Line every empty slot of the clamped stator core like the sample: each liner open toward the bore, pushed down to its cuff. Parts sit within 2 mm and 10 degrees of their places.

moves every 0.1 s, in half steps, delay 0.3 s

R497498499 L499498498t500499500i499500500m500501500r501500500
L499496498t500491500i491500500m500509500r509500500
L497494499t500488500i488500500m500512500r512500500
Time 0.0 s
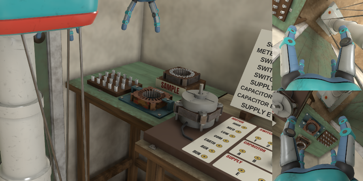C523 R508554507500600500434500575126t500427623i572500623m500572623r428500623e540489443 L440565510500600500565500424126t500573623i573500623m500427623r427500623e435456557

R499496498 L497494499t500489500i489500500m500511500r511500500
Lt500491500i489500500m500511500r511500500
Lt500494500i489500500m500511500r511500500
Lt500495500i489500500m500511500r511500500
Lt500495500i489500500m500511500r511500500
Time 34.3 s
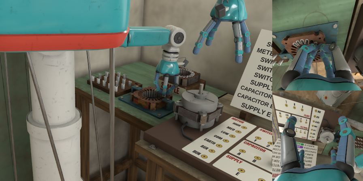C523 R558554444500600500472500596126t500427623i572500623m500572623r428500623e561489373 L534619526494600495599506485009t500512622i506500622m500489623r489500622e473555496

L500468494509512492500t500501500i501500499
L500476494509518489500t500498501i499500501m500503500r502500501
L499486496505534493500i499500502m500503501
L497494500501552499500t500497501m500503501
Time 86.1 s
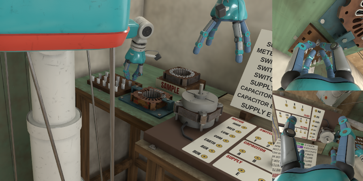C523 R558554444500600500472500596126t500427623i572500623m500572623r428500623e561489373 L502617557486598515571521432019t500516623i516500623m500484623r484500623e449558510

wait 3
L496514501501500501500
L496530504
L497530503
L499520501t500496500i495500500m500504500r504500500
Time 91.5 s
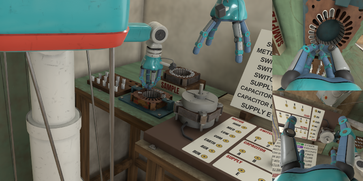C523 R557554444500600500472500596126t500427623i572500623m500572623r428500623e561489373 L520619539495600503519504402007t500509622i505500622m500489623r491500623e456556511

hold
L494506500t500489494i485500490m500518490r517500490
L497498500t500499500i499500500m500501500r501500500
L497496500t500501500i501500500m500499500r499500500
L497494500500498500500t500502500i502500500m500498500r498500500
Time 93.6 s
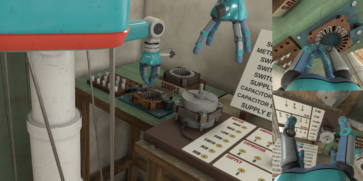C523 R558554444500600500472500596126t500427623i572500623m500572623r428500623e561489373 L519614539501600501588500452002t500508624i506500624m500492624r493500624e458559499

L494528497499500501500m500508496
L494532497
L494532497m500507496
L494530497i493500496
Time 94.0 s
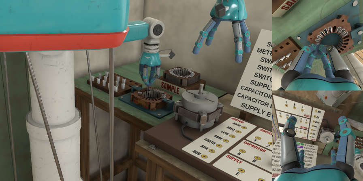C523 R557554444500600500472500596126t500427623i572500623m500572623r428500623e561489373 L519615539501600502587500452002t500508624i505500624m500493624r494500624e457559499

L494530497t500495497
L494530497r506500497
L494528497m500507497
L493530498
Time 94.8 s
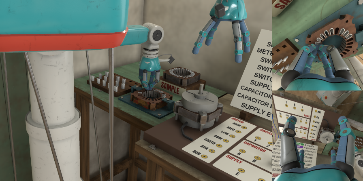C523 R557554443500600500472500596126t500427623i572500623m500572623r428500623e561489373 L519620539502600502588500452002t500508623i505500623m500492623r494500623e458559499

L493526498t500470473i461500457m500539458r539500458
L493514498t500466463i458500441m500542442r542500442
L493498498t500469468i460500448m500540449r540500449
L492478500t500478479i468500465m500532466r532500466
L490460507501502501500t500498494i492500490m500509490r509500490e488500511
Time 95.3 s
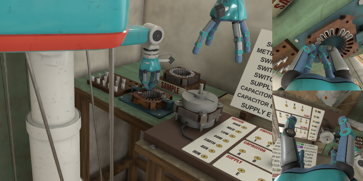C523 R557554444500600500472500596126t500427623i572500623m500572623r428500623e561489373 L519620539502600502588499452000t500506622i504500622m500494622r496500622e458559499

L475466526504508504500t500513501i514500501m500487501r487500501
L455486546508514509500t500515502i517500502m500485502r484500502
L438498568509520513500t500512503i515500504r486500504
L427500580512524516500t500505501i509500502m500492502
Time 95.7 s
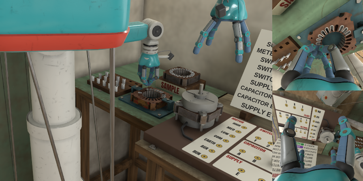C523 R558554444500600500472500596126t500427623i572500623m500572623r428500623e561489373 L516615541499600503586502450004t500509619i506500620m500492620r494500620e455559501

L426504579512524516500t500500501i502500501m500498501r498500501
L436508567509522513500m500501500
L457508545507514510500t500498501i498500500m500502500r501500500
L478504523m500502500r501500500
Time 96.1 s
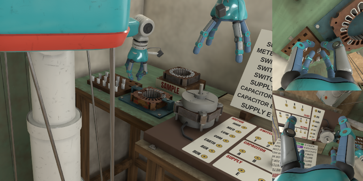C523 R558554444500600500472500596126t500427623i572500623m500572623r428500623e561489373 L504615555490599511578514439027t500520622i520500623m500480623r481500623e450558508

L491500508501502501500i498500500r501500500
Lt500499500m500501500r501500500
Lt500499500m500501500r501500500
Li499500500m500501500r501500500
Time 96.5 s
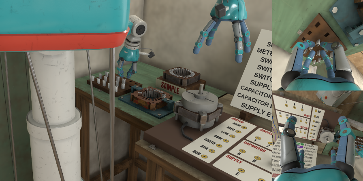C523 R558554444500600500472500596126t500427623i572500623m500572623r428500623e561489373 L496617564486598515571521433023t500518623i518500623m500481623r482500624e445557513

Lm500501500
Lt500499500i499500500m500502500r501500500
hold
Lm500501500
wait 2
L499514501
L497530503
L499530501501502499500
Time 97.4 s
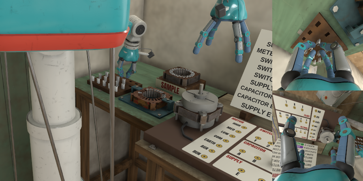C523 R558554444500600500472500596126t500427623i572500623m500572623r428500623e561489373 L496617564486598516571521433019t500516623i517500623m500484623r483500623e445557513

L500520500t500496500i496500500m500504500r505500500
L499508499t500495500i495500500r506500500
Lt500495500i495500500m500505500
Lt500495500i494500500m500505500r506500500
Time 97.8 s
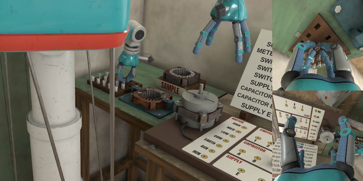C523 R558554444500600500472500596126t500427623i572500623m500572623r428500623e561489373 L496623564486598516570521432019t500516623i517500623m500484623r483500623e446557513

Lt500500499i494500500m500501500r506500500
Li494500500r506500500
Lt500501499i494500499m500500499r502500499
Lt500497499i496500498m500505498r505500497
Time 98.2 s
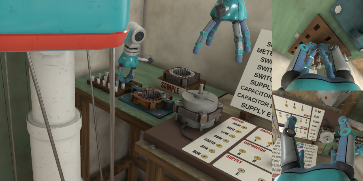C523 R558554444500600500472500596126t500427623i572500623m500572623r428500623e561489373 L496623564486598516570521432011t500512624i511500624m500487624r489500624e446557513

Lt500495499i494500496m500507497r508500496
L499494501r508500496
L499488501i494500496
L499472501
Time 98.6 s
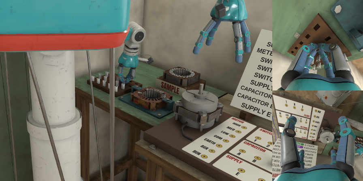C523 R558554444500600500472500596126t500427623i572500623m500572623r428500623e561489373 L496623564486598516570521432012t500512623i508500624m500487623r491500624e446557513

L500456500i495500497
L505450493t500496498e491498505
L512452481
L533470456497500500500
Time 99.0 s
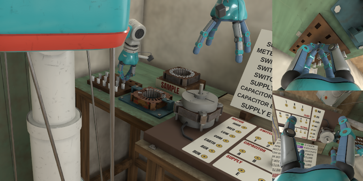C523 R558554444500600500472500596126t500427623i572500623m500572623r428500623e561489373 L496619564486598516570521432010t500512623i508500623m500488623r491500624e445557513

L554488429496500498500
L572496410497500497500
L581498396496500496500
L584498391494500497500
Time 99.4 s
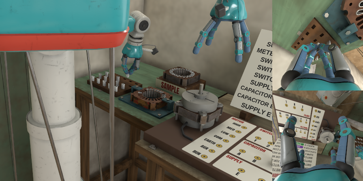C523 R558554444500600500472500596126t500427623i572500623m500572623r428500623e561489373 L503612555487598515571520432010t500511623i509500623m500488623r491500624e447558510

L583498392494500497500e557498456
L577496403e551496461
L563498418497500497500e544494465
L541502447
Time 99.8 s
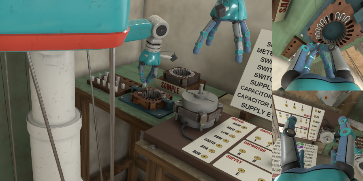C523 R558554444500600500472500596126t500427623i572500623m500572623r428500623e561489373 L519612535489599512571516431010t500511623i509500623m500488623r491500624e456559502

L521506473
L506510489499500499500
L500508497
L497504500
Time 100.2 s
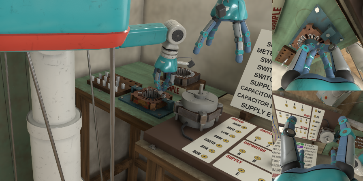C523 R558554444500600500472500596126t500427623i572500623m500572623r428500623e561489373 L530612520490599510571514431010t500511623i509500623m500488623r491500624e465558495

hold
hold
hold
hold
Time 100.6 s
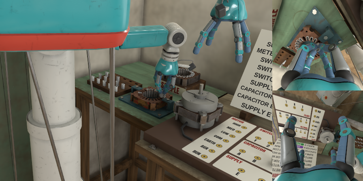C523 R558554444500600500472500596126t500427623i572500623m500572623r428500623e561489373 L531614519491599510571513431010t500511623i509500623m500488623r491500624e466558494

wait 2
L500500503490496495500t500492495i490500495m501512494r512500493
L500504506482494492500t500487492i482500490m501519489r520500488
L500506503486496494500t500483489i477500485m501524484r524500483
L499508501i478500485m501524485r524500483
L496512498m501523485
L493516498m501523485
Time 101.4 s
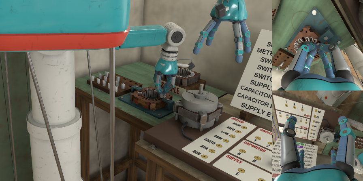C523 R558554444500600500472500596126t500427623i572500623m500572623r428500623e561489373 L531615520494600503573507432009t500511623i508500623m500489623r492500624e466558494

L493520498t500483489i478500485m501524484r525500482
L494526500t500481488i475500482m501527481r528500479
L494524500t500479485i473500479m501530477r530500475
Lt500478485i472500478m501531476r531500474
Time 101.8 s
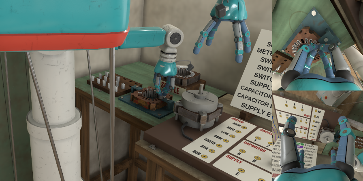C523 R558554444500600500472500596126t500427623i572500623m500572623r428500623e561489373 L531617520495600501573504432008t500510622i507500623m500489623r492500623e466558494

Lm501530476
Lm501530477r531500475
hold
hold
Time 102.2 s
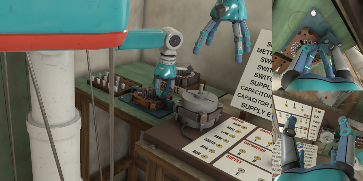C523 R557554444500600500472500596126t500427623i572500623m500572623r428500623e561489373 L531619520495600501573504432007t500510622i507500622m500489622r492500623e466558495

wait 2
L497504500t500488493i485500491m501517490r518500489
L500498500t500499500i499500500m500501500r501500500
L500496500t500501500i501500500m500499500r499500500
L500494500t500503500i503500500m500498500r498500500
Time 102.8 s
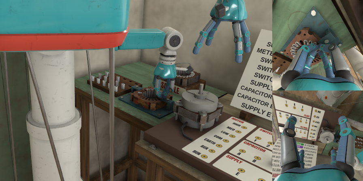C523 R557554444500600500472500596126t500427623i572500623m500572623r428500623e561489373 L531619520495600501573504432007t500510622i507500622m500490622r492500623e466558495

L499482499500502497500t500503499i503500499m500497499r498500499
L499470499500502494500r498500499
L499470499500502492500
L499478499500506492500t500497501i497500501m500503501r506500500
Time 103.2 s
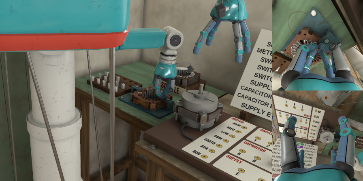C523 R558554444500600500472500596126t500427623i572500623m500572623r428500623e561489373 L531618520495600501573504432013t500513623i509500623m500487623r489500624e466558495

L499486499500526494500t500497501i497500501m500503501r505500500
L499494501500548500500m500504501r506500500
L499498501500570500500t500496500i495500500m500505500r506500499
L499500501500584500500t500496501i495500500m500506500e487496548
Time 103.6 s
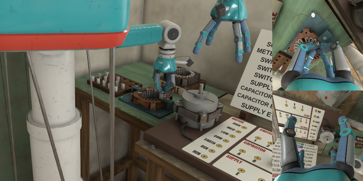C523 R558554444500600500472500596126t500427623i572500623m500572623r428500623e561489373 L531613520501600501570500428014t500513623i510500623m500486623r490500624e463559494

L497502500500576500500t500496501i495500500m500506500
L497502500500560500500t500495500m500507499
L499504499500534500500t500494499
L500504500500512500500t500493496i491500495m500509495r509500495
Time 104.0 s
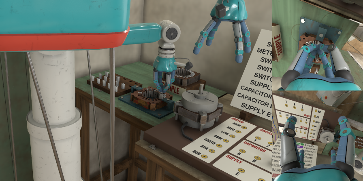C523 R558554444500600500472500596126t500427623i572500623m500572623r428500623e561489373 L531613520501600501524501403007t500510624i506500624m500490624r494500624e461558501

L499506499t500493496m500509495r509500496
L496510498m500509495
L494514500
L496518498i491500496r508500497
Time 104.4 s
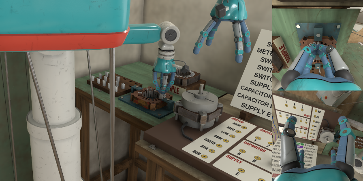C523 R558554444500600500472500596126t500427623i572500623m500572623r428500623e561489373 L531615520501600501502501400003t500508624i506500625m500492625r494500624e460558505

L496524498i489500498r510500499
L496528498r509500499
L496528498t500494497i489500497r508500498
L496528498i491500493r506500494
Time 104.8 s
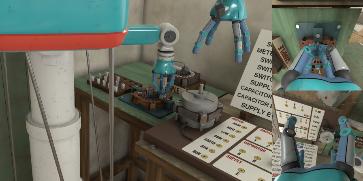C523 R557554444500600500472500596126t500427623i572500623m500572623r428500623e561489373 L531616520501600501502501400003t500508624i506500625m500492625r496500624e460557505

L494528500r505500494
L494528500t500494497m500508496
L496528498t500495497i492500494
L496528498i490500497r508500499
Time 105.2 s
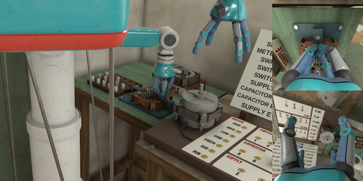C523 R557554444500600500472500596126t500427623i572500623m500572623r428500623e561489373 L531619520501600501502501400003t500508624i506500626m500492624r496500624e460558504

L496528498t500482488i469500481m500527480r529500483
Lt500471473i454500456m500540456r543500458
Lt500474478i459500462m500537463r540500463
Lt500481484i467500472m500529474r533500473
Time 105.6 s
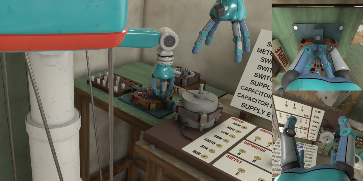C523 R557554444500600500472500596126t500427623i572500623m500572623r428500623e561489373 L531620520502600502502502400003t500508623i505500625m500492624r496500624e460557504

L492528500t500488491i476500483m500520485r524500483
L492516500t500495496i486500492m500511493r513500492
L492500500t500498498i493500496m500506496r507500496
L491480502t500501498i498500497m500502497r501500497
L490462509500496503500t500507500i508500498m500494499r491500499
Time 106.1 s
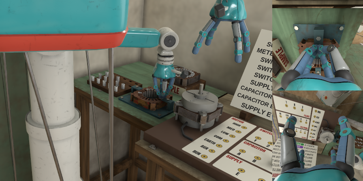C523 R557554444500600500472500596126t500427623i572500623m500572623r428500623e561489373 L532620520502600502502502400000t500507622i504500625m500493623r496500625e461557504

L475466529503486503500t500511500i515500498m500489500r484500498
L457486550506476503500t500510501m500489501
L436498575507466505500t500506501m500492501r490500500
L422498593508458506500t500501501i504500500m500497501
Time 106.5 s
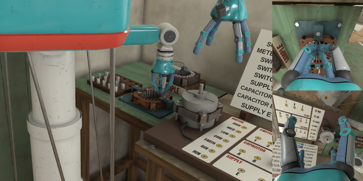C523 R558554444500600500472500596126t500427623i572500623m500572623r428500623e561489373 L530615521500600501504501400009t500512622i507500624m500490622r493500624e459558505

L416496601511454506500r499500500e453496529
L413498601513454505500t500498500i499500500m500501500r501500500
L413500601513454505500m500502500
L416502598513456505500i498500500r502500500
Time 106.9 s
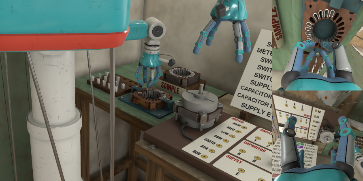C523 R558554444500600500472500596126t500427623i572500623m500572623r428500623e561489373 L516614539495600506531507405025t500519623i519500624m500481623r481500623e452558508

L425506590514460503500t500499500
L436510575513466502500m500501500
L458508549507478502500
L479504525504488502500m500501500r501500500
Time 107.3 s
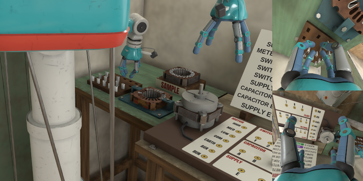C523 R558554444500600500472500596126t500427623i572500623m500572623r428500623e561489373 L497615560489599513560517422022t500518623i518500624m500482623r482500623e443557513

L494500508t500499501i499500500
Lr501500500
Lt500499500
hold
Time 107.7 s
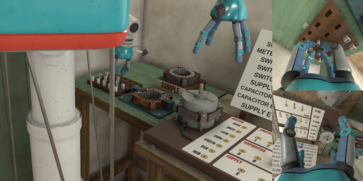C523 R558554444500600500472500596126t500427623i572500623m500572623r428500623e561489373 L490617570486598516571521433021t500517623i517500623m500483623r483500623e441556516

hold
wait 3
L496516501
L494532503499502499500
L496530501
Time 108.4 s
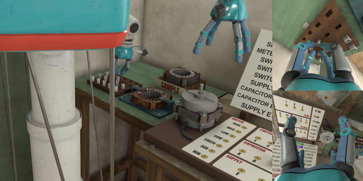C523 R558554444500600500472500596126t500427623i572500623m500572623r428500623e561489373 L490617570486598516571522433019t500516623i516500623m500483623r484500623e441556516

L499518501t500496500i495500500m500505500r504500500
L500508500t500495500i494500500r505500500
Lm500506500r505500500
Lt500495500i494500500m500506500r506500500
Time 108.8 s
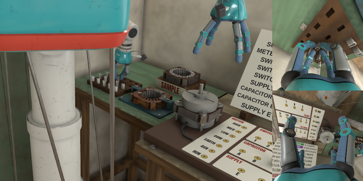C523 R558554444500600500472500596126t500427623i572500623m500572623r428500623e561489373 L489623570486598516570521432019t500516623i516500623m500483623r484500623e442556516

Lt500501500i494500500m500501500r506500500
Lt500501500i494500500m500501499r506500500
Li497500499r507500499
Lt500494498i494500497m500508497r505500497
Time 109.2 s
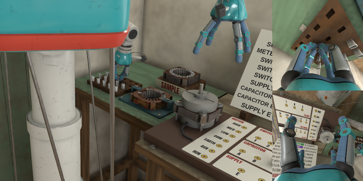C523 R558554444500600500472500596126t500427623i572500623m500572623r428500623e561489373 L489623570486598516570521432011t500512624i510500624m500487625r489500624e442556516

Li493500496m500509497r506500496
L499494499i493500496
L499486499m500508496
L499472499
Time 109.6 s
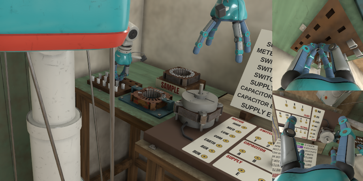C523 R558554444500600500472500596126t500427623i572500623m500572623r428500623e561489373 L489623570486598516570521432011t500512623i509500624m500488624r491500624e442556516

L500456500
L504448496e490496507
L511452485500502500500
L529470460497506500500
